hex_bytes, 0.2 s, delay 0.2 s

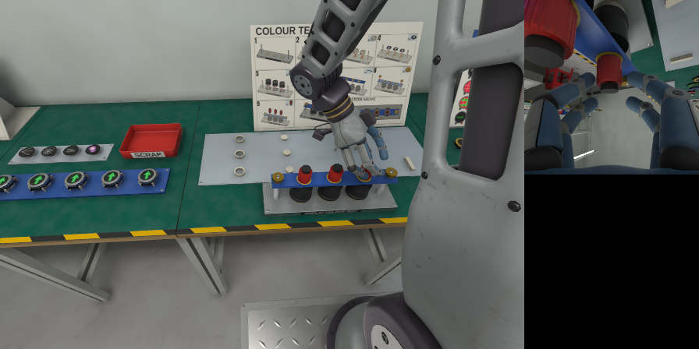R 260 413 366, 62 72 -31, 45 1 89, 38, tips 18 -27 147, 18 27 147, -18 27 147, -18 -27 146. Base. Head -4 51. Camera 546, 0 78 63, 100 0 0

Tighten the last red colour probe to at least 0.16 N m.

80583880E57590247FB26800800800800800800800800800800800800800800800800800
